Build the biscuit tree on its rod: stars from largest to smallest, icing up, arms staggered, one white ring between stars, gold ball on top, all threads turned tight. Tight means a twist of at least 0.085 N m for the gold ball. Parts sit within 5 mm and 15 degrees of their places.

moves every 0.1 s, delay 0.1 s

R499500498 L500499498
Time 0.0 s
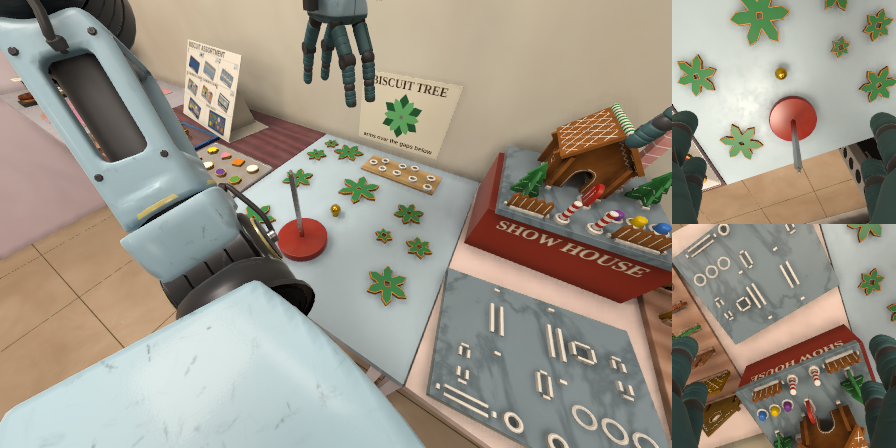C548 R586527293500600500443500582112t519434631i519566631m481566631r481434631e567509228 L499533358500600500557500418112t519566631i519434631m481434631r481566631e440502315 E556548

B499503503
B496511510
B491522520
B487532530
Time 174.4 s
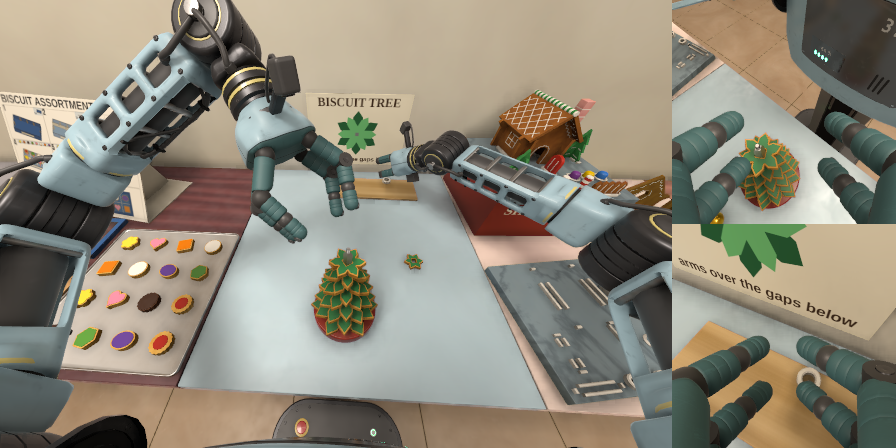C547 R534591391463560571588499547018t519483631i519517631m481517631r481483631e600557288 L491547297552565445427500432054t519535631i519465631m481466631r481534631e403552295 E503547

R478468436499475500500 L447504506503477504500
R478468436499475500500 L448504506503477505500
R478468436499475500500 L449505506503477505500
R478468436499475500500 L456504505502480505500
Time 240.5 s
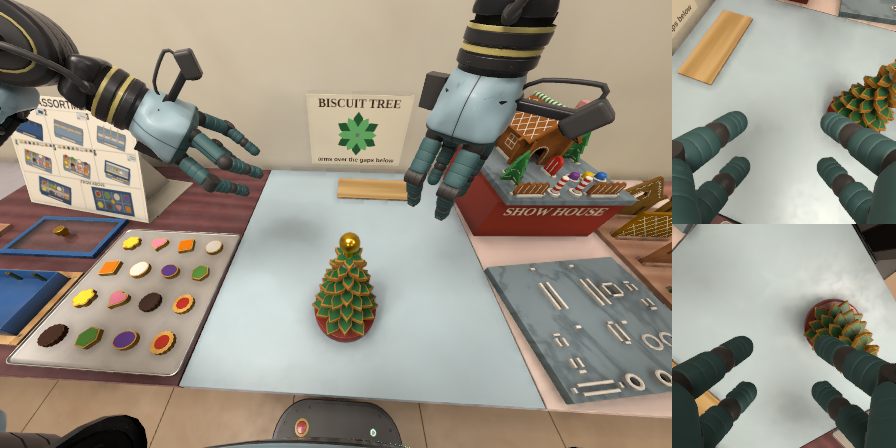C547 R532547308500600499434499425040t519472631i519528631m481528631r481472631e594503264 L464551326566572521531500405049t519532631i519467631m481467631r481533631e381551269 E503547

hold
hold
hold
hold
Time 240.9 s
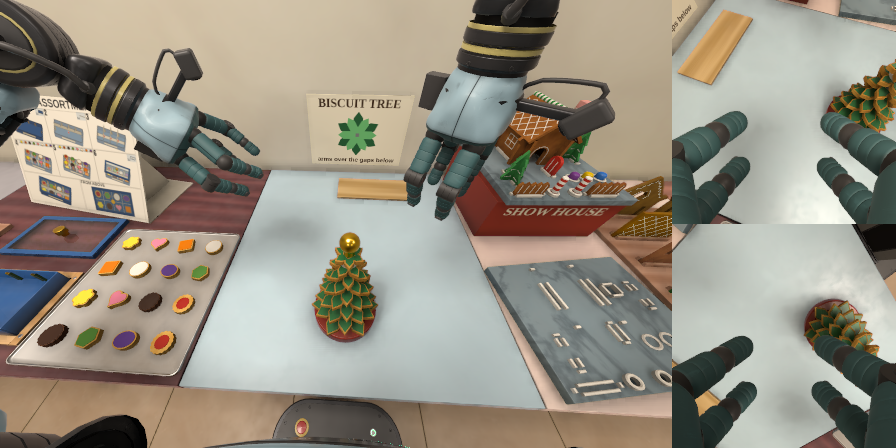C547 R532547308500600499434499425040t519472631i519528631m481528631r481472631e594503264 L464551326566572521531500405049t519532631i519467631m481467631r481533631e381551269 E503547

done
